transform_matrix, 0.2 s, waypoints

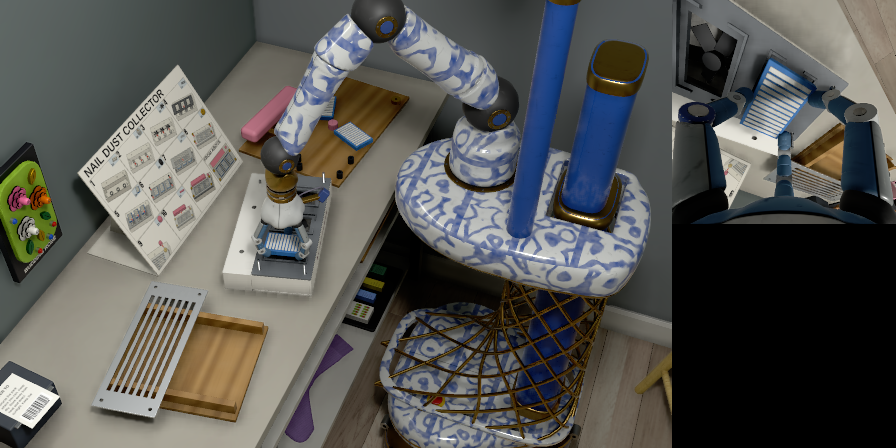R 398 283 93, 2 0 -100, -26 97 0, 67, tips 0 -47 147, 34 19 147, -33 19 147. Base. Camera -214 1438 1462, 28 -65 -71, -92 -38 -1
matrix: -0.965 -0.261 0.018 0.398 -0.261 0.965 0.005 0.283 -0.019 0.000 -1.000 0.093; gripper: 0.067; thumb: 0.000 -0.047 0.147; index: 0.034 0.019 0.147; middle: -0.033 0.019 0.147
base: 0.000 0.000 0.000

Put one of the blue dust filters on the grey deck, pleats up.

matrix: -0.967 -0.254 0.016 0.398 -0.254 0.967 0.006 0.283 -0.017 0.002 -1.000 0.083; gripper: 0.052; thumb: 0.000 -0.036 0.146; index: 0.030 0.012 0.145; middle: -0.029 0.012 0.145
